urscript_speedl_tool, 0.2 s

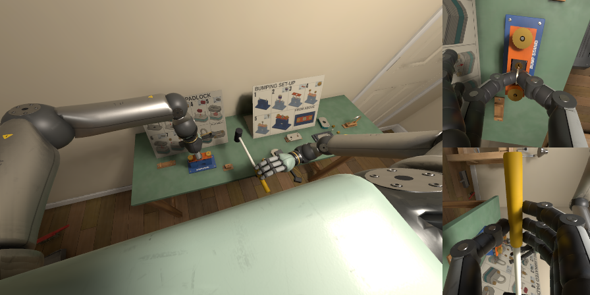R 157 566 222, -92 9 -38, -7 -100 -6, 12, tips 0 -16 145, 23 15 146, 0 14 146, -23 13 146. L -109 616 347, 7 99 10, 27 8 -96, 0, tips 0 9 144, 23 -78 145, 0 -5 145, -23 -78 145. Base. Head -16 58. Camera 1598, 0 85 52, 100 0 0

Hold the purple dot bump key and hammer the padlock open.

speedl(in_tool([0.000, 0.000, 0.000, 0.00, 0.00, 0.00]), a=5) # right
rq_move(255) # right
set_thumb([0.000, 0.000, 0.000]) # right
set_index([0.000, 0.000, 0.000]) # right
set_middle([0.000, 0.000, 0.000]) # right
set_ring([0.000, 0.006, 0.001]) # right
speedl(in_tool([0.000, 0.000, -0.002, 0.00, 0.00, 0.00]), a=5) # left
rq_move(255) # left
set_thumb([0.000, -0.024, -0.014]) # left
set_index([0.000, 0.000, 0.000]) # left
set_middle([0.000, 0.031, -0.028]) # left
set_ring([0.000, 0.000, 0.000]) # left
set_base([0.000, 0.000, 0.00])
set_head([0.00, 0.00])
